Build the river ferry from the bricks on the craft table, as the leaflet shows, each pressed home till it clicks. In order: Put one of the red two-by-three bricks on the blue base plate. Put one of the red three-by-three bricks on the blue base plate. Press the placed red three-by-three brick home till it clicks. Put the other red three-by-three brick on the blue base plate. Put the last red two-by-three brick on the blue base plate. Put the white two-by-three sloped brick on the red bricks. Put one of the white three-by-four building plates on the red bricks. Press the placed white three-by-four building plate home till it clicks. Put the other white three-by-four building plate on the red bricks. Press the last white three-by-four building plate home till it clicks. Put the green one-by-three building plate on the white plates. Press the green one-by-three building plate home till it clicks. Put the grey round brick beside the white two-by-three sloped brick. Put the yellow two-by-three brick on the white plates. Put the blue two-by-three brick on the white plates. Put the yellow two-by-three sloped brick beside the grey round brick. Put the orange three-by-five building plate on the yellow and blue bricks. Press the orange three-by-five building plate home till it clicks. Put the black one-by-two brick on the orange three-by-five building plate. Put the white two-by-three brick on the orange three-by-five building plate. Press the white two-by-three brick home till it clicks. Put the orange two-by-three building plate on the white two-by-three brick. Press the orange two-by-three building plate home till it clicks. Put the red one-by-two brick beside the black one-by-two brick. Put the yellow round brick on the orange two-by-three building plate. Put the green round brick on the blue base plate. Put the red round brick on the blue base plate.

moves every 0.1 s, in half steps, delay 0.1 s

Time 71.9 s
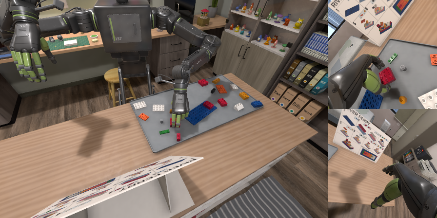C546 R401570364500600500516500401096t515488623i521606624m504606625r487607622l472604602e338560418 L516639366500600500504500600058t515490624i524417625m507417625r490460566l479461559e565584452

L500516503
L500510503t500494500i500506500m500505500
L501504502t500488500i500512500m500512500
L501502502t500488500i500512500
Lt501498500i500501500m499500500
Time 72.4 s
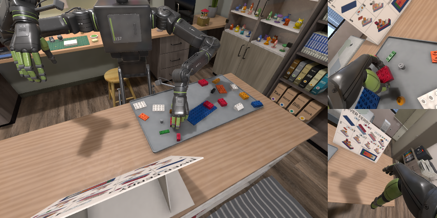C546 R401570364500600500516500401096t515488623i521606624m504606625r487607622l472604602e338560418 L516642366500600499504501600044t515484625i524425626m507425625r490460566l479461559e564586452

Lt501486497i499504499m499503498r500500498l500500499
Lt502473494i499510498m499509497r500500497l500500497
Lt503468491i498515497m500514496l501500497
Lt503470492r500500497
Lt503468490i498518496m500517495r500500497l501499497
hold
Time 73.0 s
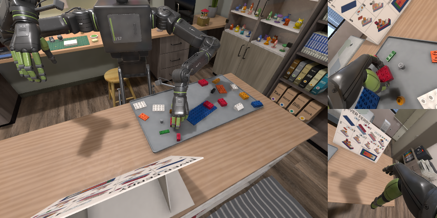C546 R401570364500600500516500401096t515488623i521606624m504606625r487607622l472604602e338560418 L516642367500600500504500600042t515481624i523424625m506424624r490460562l479461556e564586452

Lr500500497l500500498
Lm499516496l500500498
Lr500499497l500500498
hold
hold
L503486500i499518496r499499498l500499499
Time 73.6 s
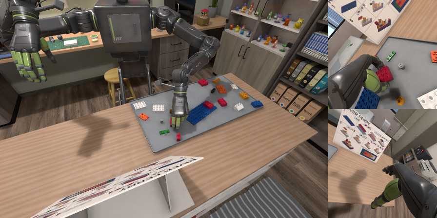C546 R401570364500600500516500401096t515488623i521606624m504606625r487607622l472604602e338560418 L516642366500600500504500600042t515481624i523425625m506424625r490459558l479460552e564586452

L505472504500498500500
L520458513500490500500
L539452525500478500500
L566460540500464500500r500499499l500499499
L588474553500454500500
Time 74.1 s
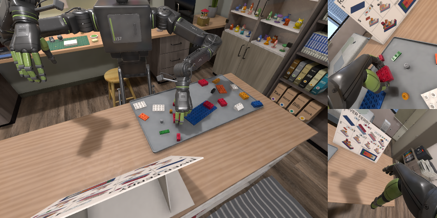C546 R401570363500600500516500401096t515488623i521606624m504606625r487607622l472604602e338560418 L522634370500600500492500600042t515481624i524425625m506424625r490458556l478459551e569581457

L600488562500448500500e535480566
L603496562500446500500e530478563
L602502561500446500500e525478559
L594508557502448499500e520484553
L562520538502466499500e509498531
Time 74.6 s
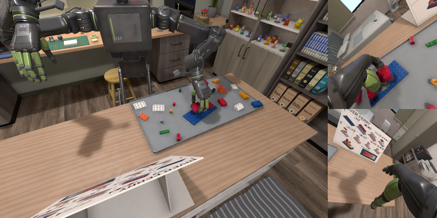C546 R401569364500600500516500401096t515488623i521606624m504606625r487607622l472604602e338560418 L550632386500600499445501584042t515481624i524425625m506424625r490457555l478458550e577576475

L527532519500486500500
L506526505500496500500
L500516500
L498506501
L498502501
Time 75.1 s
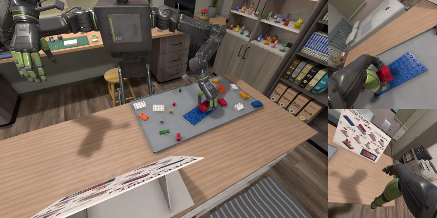C546 R401570363500600500516500401096t515488623i521606624m504606625r487607622l472604602e338559418 L556639390500600499436500577042t515481624i524425625m506424625r490457555l478458550e577578476

hold
hold
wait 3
L497496502
hold
hold
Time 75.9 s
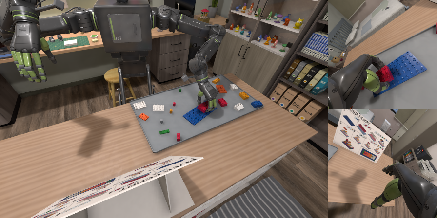C546 R401570364500600500516500401096t515488623i521606624m504606625r487607622l472604602e338559418 L555639390500600499436500577042t515481624i524425625m506424625r490457555l478458550e577578476

hold
L502500503500500497500
L505500504499498496500
L504502505
L501502504t502468491
L500504503
